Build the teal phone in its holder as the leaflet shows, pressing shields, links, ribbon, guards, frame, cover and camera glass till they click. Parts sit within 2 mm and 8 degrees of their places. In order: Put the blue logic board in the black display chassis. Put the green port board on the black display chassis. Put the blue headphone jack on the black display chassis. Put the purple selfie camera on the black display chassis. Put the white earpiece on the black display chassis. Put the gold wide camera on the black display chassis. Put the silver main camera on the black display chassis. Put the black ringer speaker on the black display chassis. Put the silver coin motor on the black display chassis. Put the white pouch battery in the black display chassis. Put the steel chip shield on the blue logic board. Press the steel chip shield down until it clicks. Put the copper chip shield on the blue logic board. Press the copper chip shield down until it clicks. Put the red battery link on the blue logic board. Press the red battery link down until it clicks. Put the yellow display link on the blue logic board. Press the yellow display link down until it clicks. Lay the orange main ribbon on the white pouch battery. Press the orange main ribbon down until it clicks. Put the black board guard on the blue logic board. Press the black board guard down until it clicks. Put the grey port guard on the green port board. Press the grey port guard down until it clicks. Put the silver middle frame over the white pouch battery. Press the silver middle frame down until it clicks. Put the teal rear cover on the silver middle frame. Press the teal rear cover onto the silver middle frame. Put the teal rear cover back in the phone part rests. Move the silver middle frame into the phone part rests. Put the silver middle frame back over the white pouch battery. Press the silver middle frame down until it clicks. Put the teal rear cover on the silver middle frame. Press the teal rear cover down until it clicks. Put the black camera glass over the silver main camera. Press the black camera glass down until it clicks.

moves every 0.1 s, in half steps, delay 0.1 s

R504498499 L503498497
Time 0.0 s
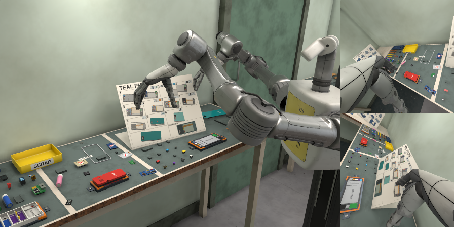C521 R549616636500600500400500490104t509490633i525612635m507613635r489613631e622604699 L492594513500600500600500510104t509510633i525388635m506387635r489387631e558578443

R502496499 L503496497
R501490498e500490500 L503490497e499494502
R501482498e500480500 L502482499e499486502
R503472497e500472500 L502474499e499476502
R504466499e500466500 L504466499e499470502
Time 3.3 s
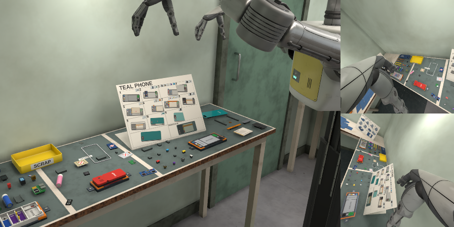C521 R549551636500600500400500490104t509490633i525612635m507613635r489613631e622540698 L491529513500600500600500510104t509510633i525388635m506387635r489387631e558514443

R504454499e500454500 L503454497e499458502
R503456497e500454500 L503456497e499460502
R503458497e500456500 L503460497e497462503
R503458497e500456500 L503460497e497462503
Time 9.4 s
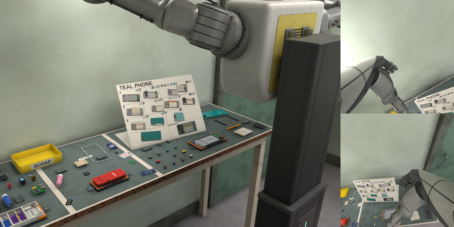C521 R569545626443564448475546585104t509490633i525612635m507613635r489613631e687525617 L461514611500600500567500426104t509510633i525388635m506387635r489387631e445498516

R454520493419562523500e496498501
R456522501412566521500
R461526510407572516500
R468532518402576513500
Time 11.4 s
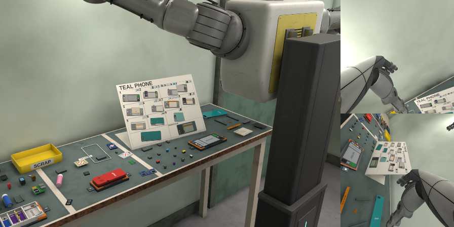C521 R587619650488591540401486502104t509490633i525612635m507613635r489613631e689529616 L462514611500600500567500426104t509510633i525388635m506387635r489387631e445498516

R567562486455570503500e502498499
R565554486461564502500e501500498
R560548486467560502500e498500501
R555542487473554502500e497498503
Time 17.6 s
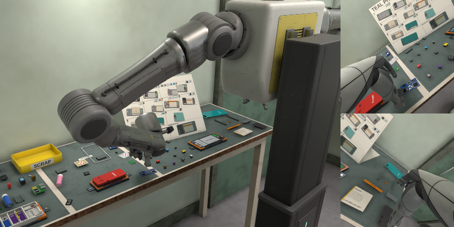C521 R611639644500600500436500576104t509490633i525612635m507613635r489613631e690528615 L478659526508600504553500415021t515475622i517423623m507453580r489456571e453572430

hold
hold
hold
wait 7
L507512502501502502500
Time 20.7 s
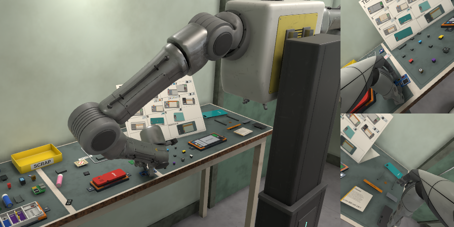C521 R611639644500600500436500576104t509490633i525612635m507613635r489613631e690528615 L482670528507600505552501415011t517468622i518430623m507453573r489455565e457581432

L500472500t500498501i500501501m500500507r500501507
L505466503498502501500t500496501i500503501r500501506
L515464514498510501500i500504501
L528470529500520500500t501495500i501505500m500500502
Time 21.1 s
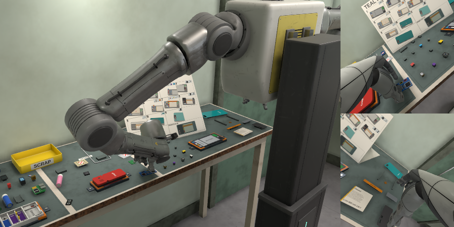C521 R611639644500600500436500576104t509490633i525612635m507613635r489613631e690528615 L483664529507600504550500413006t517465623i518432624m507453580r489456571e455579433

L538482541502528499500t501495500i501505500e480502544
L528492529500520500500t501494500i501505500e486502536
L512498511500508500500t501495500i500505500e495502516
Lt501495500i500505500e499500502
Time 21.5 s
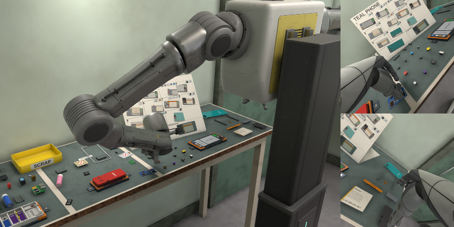C521 R611640644500600500436500576104t509490633i525612635m507613635r489613631e690528615 L489662535507600503538500407000t518459623i519438624m507453580r489456571e453579439

Lt501495500i500505500
Li501505500
Lt500498499i500503499
L496498495500498500500i500502498m500500499
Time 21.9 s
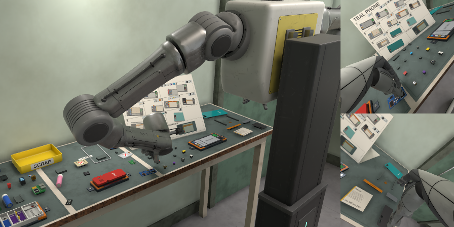C521 R611639644500600500436500576104t509490633i525612635m507613635r489613631e690528615 L489662535508600504538500407000t519455623i519442625m507453580r489456571e453579439

L488498487500494500500t499506500i499494499
L475496474500490500500t497516500i498485500m499500500
L461494462500484500500t497520500i498482500m500500501
L456494457500482500500
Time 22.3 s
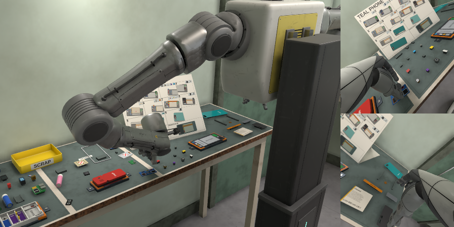C521 R611639644500600500436500576104t509490633i525612635m507613635r489613631e690528615 L484661531507600504544500410011t517468622i518429624m506453580r489456571e453576434

L464496465500484500500
L476496476500490500500e499482484
L487498485500494500500e496486493
L491498492
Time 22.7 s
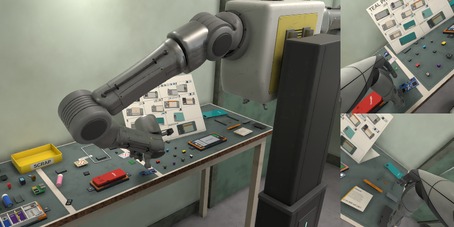C521 R611639644500600500436500576104t509490633i525612635m507613635r489613631e690528615 L478660526507600504552500414022t515476622i517423624m507453581r489456571e453572430

L496500495500498500500
hold
hold
L499498498
hold
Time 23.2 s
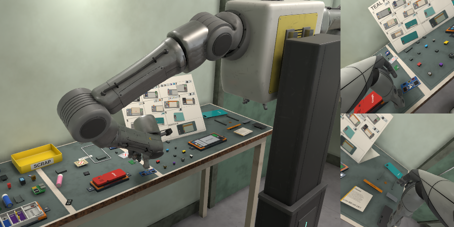C521 R611639644500600500436500576104t509490633i525612635m507613635r489613631e690528615 L477660525507600504552500415022t515476622i517423624m507453581r489456571e453572429

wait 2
L509510501
L515524508
L523538514
L524544516
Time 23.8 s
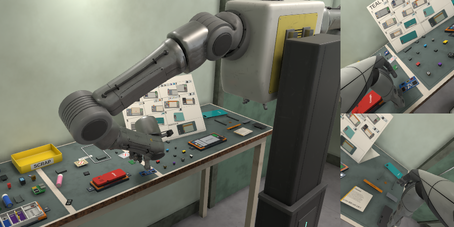C521 R611639644500600500436500576104t509490633i525612635m507613635r489613631e690528615 L479664527507600504552500415022t515476622i517423624m507453581r489456571e455577431

L517538509
L507526502
L501514498
L499508498
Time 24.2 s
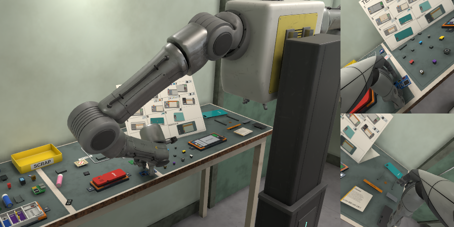C521 R611639644500600500436500576104t509490633i525612635m507613635r489613631e690528615 L482671529507600504552500415022t515476622i517423624m507453581r489456571e458582433

hold
hold
hold
Lt501496500i500503500
Lt501495500i500504500
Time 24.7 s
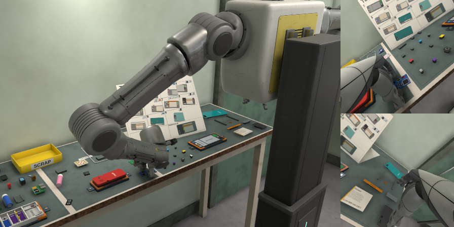C521 R611639644500600500436500576104t509490633i525612635m507613635r489613631e690528615 L482671529507600505552500415021t515475622i517424623m507453581r489456571e458582433

Lt501495500
Lt501495500i501504501
Lt501495500i501504501
Lt501495500i501504500
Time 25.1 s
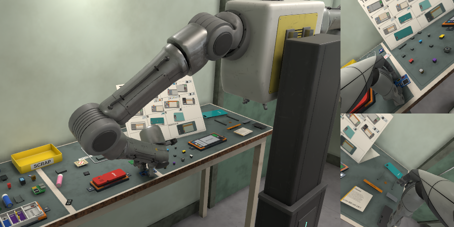C521 R611639644500600500436500576104t509490633i525612635m507613635r489613631e690528615 L482671529507600505552500415012t516469622i518428624m507453581r489456571e458582433

Lt501495500i500505500
Lt500498499i500503499m500500499r500500499
Lt500498499m500500497r500500498
L501498498m500500496r500500497
L501492498i500502499r500500497
L499484498
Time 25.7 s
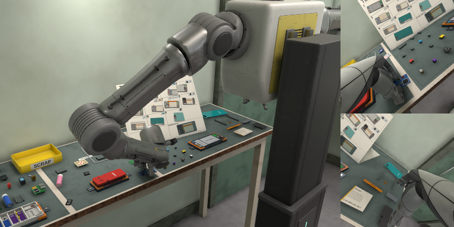C521 R611640644500600500436500576104t509490633i525612635m507613635r489613631e690528615 L482671529507600504552500415011t516469622i518429624m507453577r489456569e458582433

L499476498t500497499m500500498r500499498e488484502
L499466498e484478501
L509464508500506500500
L522468523500516500500
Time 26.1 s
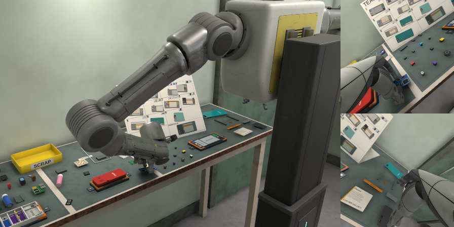C521 R611639644500600500436500576104t509490633i525612635m507613635r489613631e690528615 L482666529507600504552500415011t517468622i518429624m507453575r489455566e455579433

L535478539501526502500
L547488551501534502500
L553496557502538499500e481512567
L554498559502538499500e477508574
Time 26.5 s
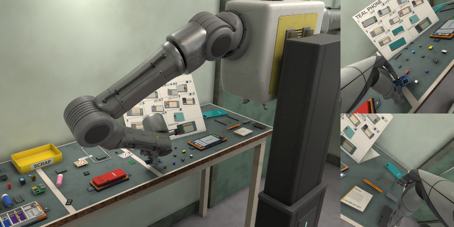C521 R611639644500600500436500576104t509490633i525612635m507613635r489613631e690528615 L490662537507600503534501406011t517468622i518429624m507453575r489455566e452580443

L554498559502538499500
L554498559502540499500
L552498560500540500500
L552498560500538500500
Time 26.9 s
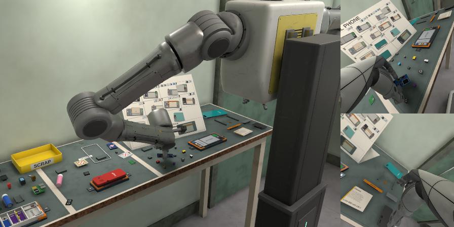C521 R611639644500600500436500576104t509490633i525612635m507613635r489613631e690528615 L501662550508600502507502400011t517468622i518429624m507453575r489455566e449582460

L554498559502538499500e487494594
L553498557502538499500e488488598
L551496558502538499500e491484601
L551496558501538498500e496482604
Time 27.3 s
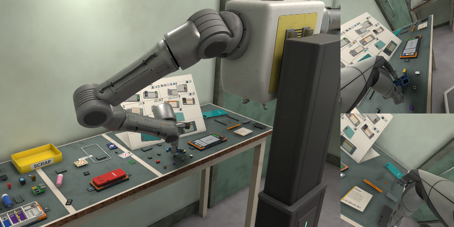C521 R611640644500600500436500576104t509490633i525612635m507613635r489613631e690528615 L512662562507600500480502402011t517468622i518429624m507453575r489455566e447581480

L551498558501538498500e500476609
L554498559502538499500
L554496559502538499500
L554496559501538498500
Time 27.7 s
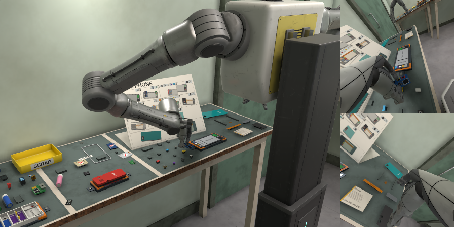C521 R611639644500600500436500576104t509490633i525612635m507613635r489613631e690528615 L525662576508600499451503413011t517468622i518429624m507453575r489455566e449576502

L551496558501538498500
L551498558501538498500
L545498551502532499500
L534500538502524499500
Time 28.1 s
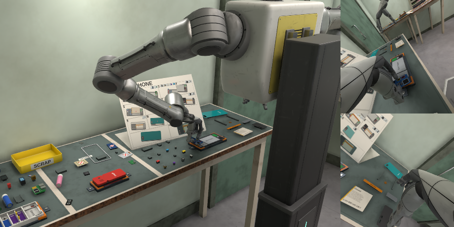C521 R611640644500600500436500576104t509490633i525612635m507613635r489613631e690528615 L535663588509600497430504429011t517468622i518429624m507453575r489455566e455567525

L521500521500516500500
L509504510500508500500
L505504503
L501506498
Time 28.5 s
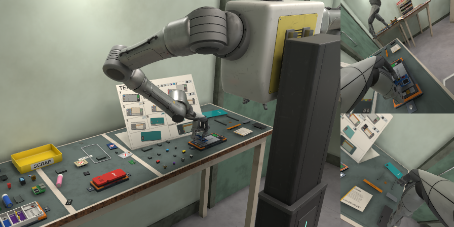C521 R611640644500600500436500576104t509490633i525612635m507613635r489613631e690528615 L538663591508600497425504434011t517468622i518429624m507453575r489455566e459564532

hold
hold
hold
Lt499498499
Lt499498499
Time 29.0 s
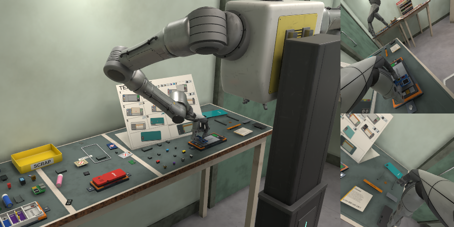C521 R611640644500600500436500576104t509490633i525612635m507613635r489613631e690528615 L539664591509600497425504434011t517468622i518429624m507453575r489455566e459565531

Lt499498499
Lt499497499
Lt499497499
Lt499497499
L499502498t499497499
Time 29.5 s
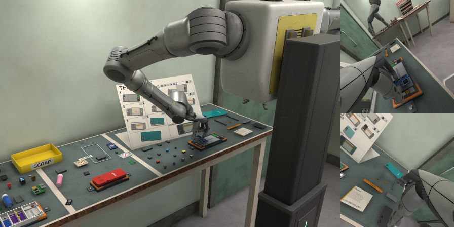C521 R611640644500600500436500576104t509490633i525612635m507613635r489613631e690528615 L539664591509600497425504434011t517468622i518429624m507453575r489455566e459565531

L501508496500502500500t499498499
L500514494t499498499
L499514496t499498500
L499510498t499497500
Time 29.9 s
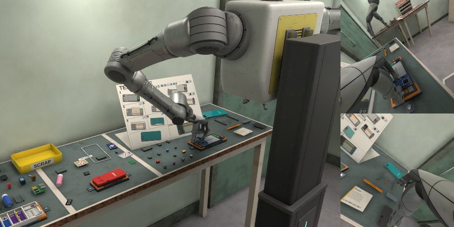C521 R611640644500600500436500576104t509490633i525612635m507613635r489613631e690528615 L539667591509600497424504435011t517469622i518429624m507453575r489455566e460566531

L499506498t499497500
L499504496t499497499
L498502494t499497499
Lt499497499
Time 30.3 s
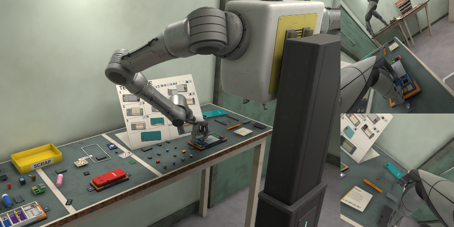C521 R611640644500600500436500576104t509490633i525612635m507613635r489613631e690528615 L538668591509600497424504435011t517468622i518429624m507453575r489455566e461567531

L499500496497500503500t499498499
L501500496495500506500t499498499
L503498495t499498499
L505500494498500501500t499497499
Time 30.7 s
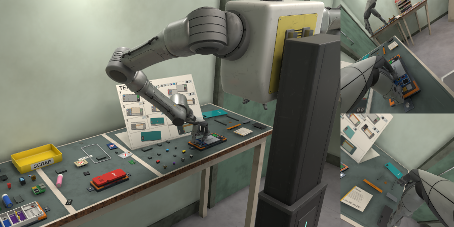C521 R611640644500600500436500576104t509490633i525612635m507613635r489613631e690528615 L539668590506600495424501435011t517469622i518429623m507453575r489455566e461566533

L503502497497500497500t499497499
L499502498494500494500t499497500
L499502498494500494500t499497500
Lt499497500
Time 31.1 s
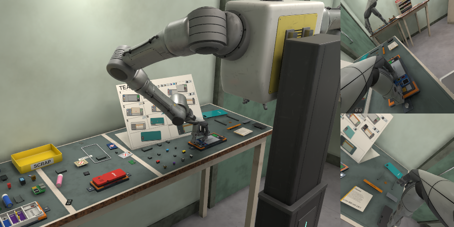C521 R611639644500600500436500576104t509490633i525612635m507613635r489613631e690528615 L539668590510599491425502434011t517469622i518429623m507453575r489455566e462564535

Lt499497500
Lt499497499
Lt499497499
Lt499499500i500501500
Lt500500501i500500501
Lt500501500i500499500
hold
Lt500502500i500498500
Lt500503500i500497500
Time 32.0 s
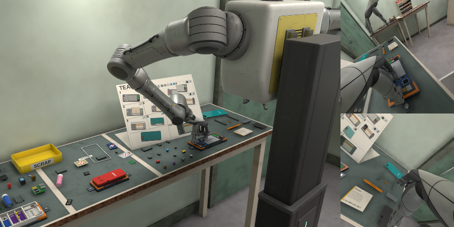C521 R611640644500600500436500576104t509490633i525612635m507613635r489613631e690528615 L539668590510599491425501434012t517469622i518429623m507453575r489455566e462564535

Lt499504501i499496501
Lt499504501
L499498498t499504501
L499494498501500502500i500501500
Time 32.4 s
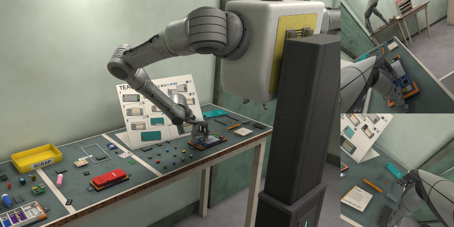C521 R611639644500600500436500576104t509490633i525612635m507613635r489613631e690528615 L539668590510599491424501434016t516471622i517425624m507453575r489455566e462564536

L499488496503500503500t499503501
L499482496506500505500m500500501r500500501
L498474499506500506500t500499500m500500503r500501503
L497464505509500510500m500500504r500501504
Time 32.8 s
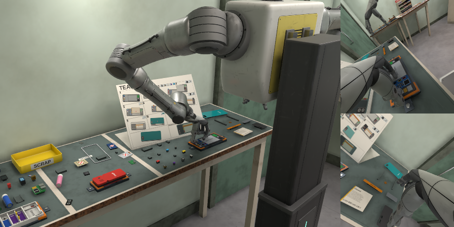C521 R611639644500600500436500576104t509490633i525612635m507613635r489613631e690528615 L538665590507600494425501434018t516474623i517426624m507453576r489456567e461563534

L496464507509500510500
L495474504509500508500m500500502r500500502
L498484501506500505500
L499490498503500503500m500500501
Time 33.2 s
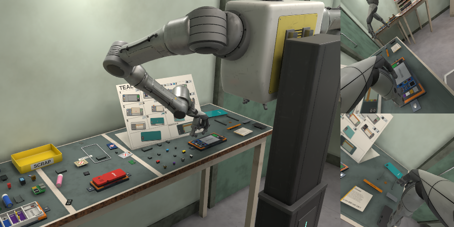C521 R611640644500600500436500576104t509490633i525612635m507613635r489613631e690528615 L537659592501600499425500434017t516473622i517426624m507453579r489456571e459561533

L499494498
hold
hold
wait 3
L479500486t500498499i500502499
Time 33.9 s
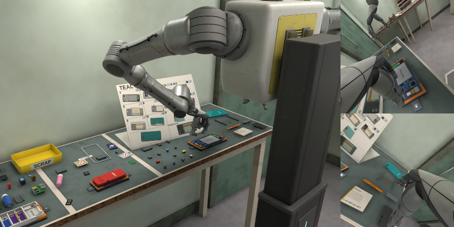C521 R611639644500600500436500576104t509490633i525612635m507613635r489613631e690528615 L537659592500600500424500434017t516473622i517426624m507453580r489456571e459560533

L456500472499500498500t500492498i501507497m500500498r500500499
L426502456t500497499i500503499m499500500r500501500
L408502445498500499500t500492498i501507498m500500498r500500498
L397504437497498497500t499503501i499497502m500500502r500500501
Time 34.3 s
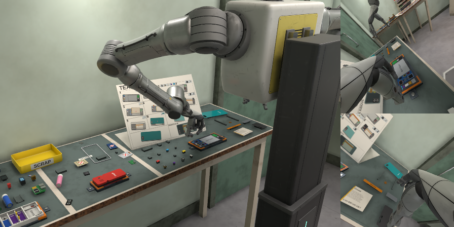C521 R611640644500600500436500576104t509490633i525612635m507613635r489613631e690528615 L527659586501600499425500434010t517468621i518430622m507453579r489457571e450557524

L397502437497498497500
L397504437
L398502439498500499500
L398504439495500497500
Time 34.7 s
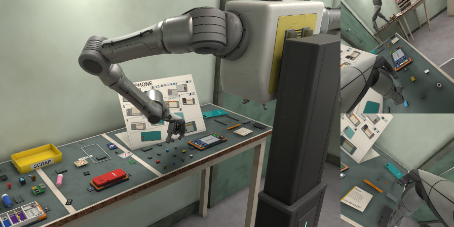C521 R611639644500600500436500576104t509490633i525612635m507613635r489613631e690528615 L505660574503600498425501434014t516470622i518428624m507453580r489456571e441551509

L398504439
L398504439498500499500
L397504437498498499500
L397504437495498497500
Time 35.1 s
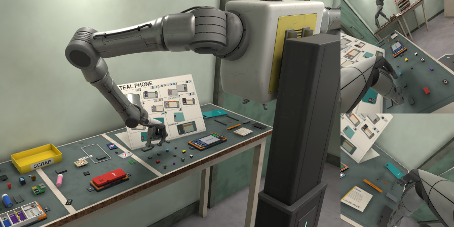C521 R611640644500600500436500576104t509490633i525612635m507613635r489613631e690528615 L484661562504600496425501434014t516471622i518428624m507453581r489456571e436543499

L402504440e489476472
L423502452498500499500e493486477
L446502466e496494487
L469500480e499496496
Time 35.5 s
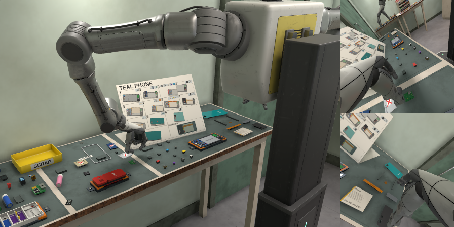C521 R611639644500600500436500576104t509490633i525612635m507613635r489613631e690528615 L466662552506600494426501433014t516471622i518428624m507453581r489456571e434540493

L481500487498500501500e500498500
L491498492
L496500495
L497500497
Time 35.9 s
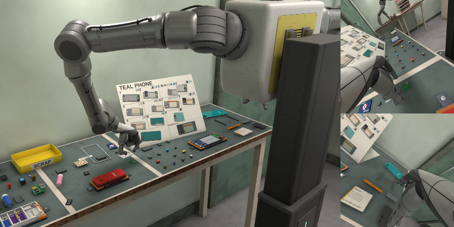C521 R611640644500600500436500576104t509490633i525612635m507613635r489613631e690528615 L462662550506600493426500433014t516471622i518428624m507453581r489456571e434539492

hold
hold
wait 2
L505508494
L508520491502502499500
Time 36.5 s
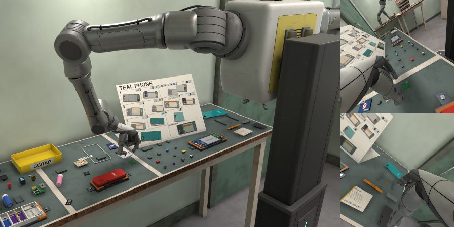C521 R611639644500600500436500576104t509490633i525612635m507613635r489613631e690528615 L462662550506600493426500433014t516471622i518428624m507453581r489456571e434540492

L511534488
L512538490500502500500
L508532493500502500500
L503520497
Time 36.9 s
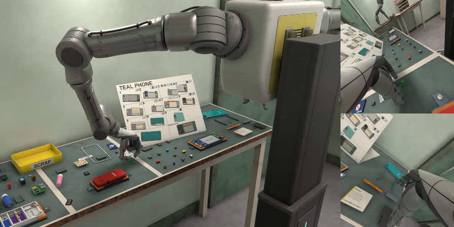C521 R611639644500600500436500576104t509490633i525612635m507613635r489613631e690528615 L464670548506600494425500434014t516471622i518428624m507453581r489456571e435546492

L501512496
hold
hold
L499500498
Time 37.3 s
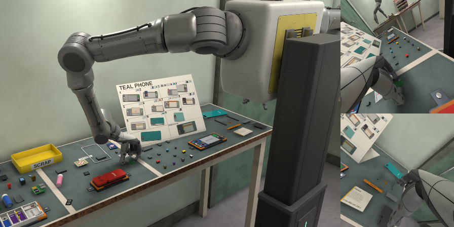C521 R611639644500600500436500576104t509490633i525612635m507613635r489613631e690528615 L464671548506600494425500434014t516471622i518428624m507453581r489456571e435548492

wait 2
L501500498t500498500i500502500
Lt501495500i501505500
hold
Lt501495500i501505500
Lt501495500i500505500
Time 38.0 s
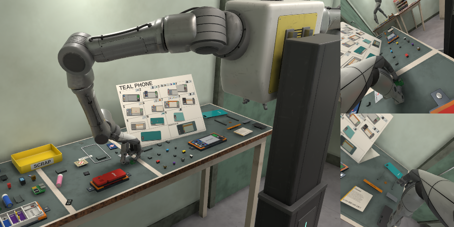C521 R611640644500600500436500576104t509490633i525612635m507613635r489613631e690528615 L464671548506600494425500434008t517466622i519432624m507453581r489456571e435548492

Lt501495500i500505500
Lt501495500i500505500
L499500498t500497499i500502499m500500499r500500499
Lm500500497r500500497
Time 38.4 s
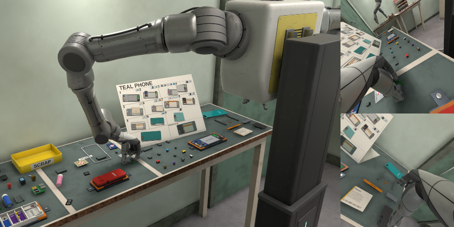C521 R611639644500600500436500576104t509490633i525612635m507613635r489613631e690528615 L464671548506600494425500434004t517464623i518435624m507453580r489456571e435548492

L499498498
L499494498m500500497r500500497
L499488498
L499480498t500498499m500500497r500499498
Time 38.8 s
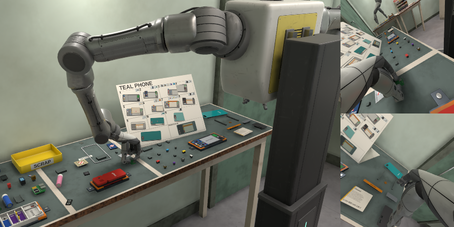C521 R611640644500600500436500576104t509490633i525612635m507613635r489613631e690528615 L464670548506600494425500434004t517464623i518434624m507453577r489456568e435547492

L501470498
L506466500
L522466512
L544470528502500499500
